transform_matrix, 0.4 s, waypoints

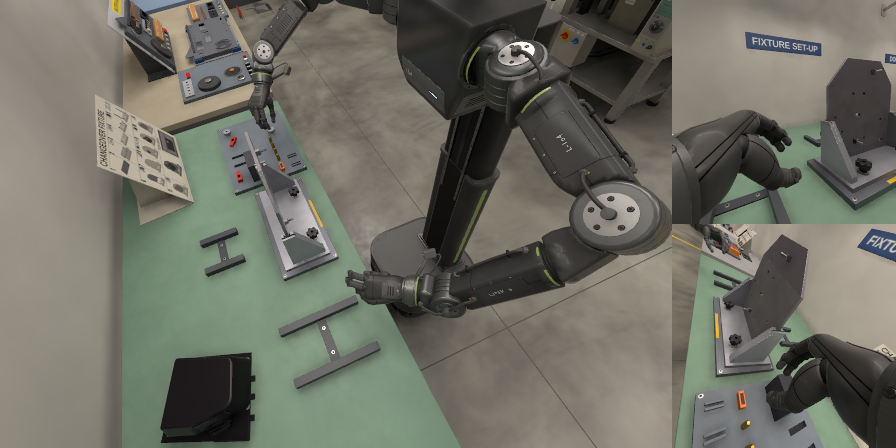R 495 -292 1070, -1 20 -98, 68 72 14, 30, tips 13 18 105, 20 61 106, 5 61 105, -8 34 55, -18 33 50. L 446 313 1035, 30 -73 -61, -89 2 -46, 30, tips 12 -18 104, 20 -61 106, 5 -61 106, -8 -34 55, -18 -33 50. Base. Camera 548 613 1701, -13 -56 -82, -92 37 -11
right matrix: -0.738 0.675 -0.012 0.495 0.659 0.724 0.205 -0.292 0.147 0.143 -0.979 1.070; gripper: 0.030; thumb: 0.013 0.018 0.105; index: 0.020 0.061 0.106; middle: 0.005 0.061 0.105; ring: -0.008 0.034 0.055; little: -0.018 0.033 0.050
left matrix: -0.346 -0.888 0.303 0.446 -0.681 0.016 -0.732 0.313 0.645 -0.460 -0.610 1.035; gripper: 0.030; thumb: 0.012 -0.018 0.104; index: 0.020 -0.061 0.106; middle: 0.005 -0.061 0.106; ring: -0.008 -0.034 0.055; little: -0.018 -0.033 0.050
base: 0.000 0.000 0.000

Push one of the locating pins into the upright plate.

right matrix: -0.943 0.334 -0.003 0.471 0.334 0.943 0.003 -0.340 0.004 0.001 -1.000 1.026; gripper: 0.029; thumb: 0.012 0.018 0.104
left matrix: -0.349 -0.887 0.303 0.446 -0.682 0.019 -0.731 0.314 0.642 -0.462 -0.612 1.033; gripper: 0.031; thumb: 0.012 -0.017 0.104; little: -0.017 -0.033 0.050
